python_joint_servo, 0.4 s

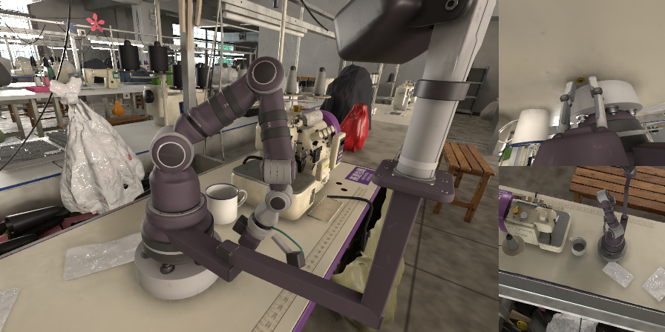R joints 43 47 -35 132 -30 29 12, 49 -98 22, -10 40 -91, -97 -24 0, 24. Camera -259 -339 391, 76 53 -37, 59 -81 4
arm.servo_j([0.744, 0.828, -0.613, 2.305, -0.524, 0.511, 0.210])
arm.gripper.move(0.024)

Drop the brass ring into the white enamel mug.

arm.servo_j([0.753, 0.855, -0.602, 2.297, -0.528, 0.489, 0.211])
arm.gripper.move(0.014)
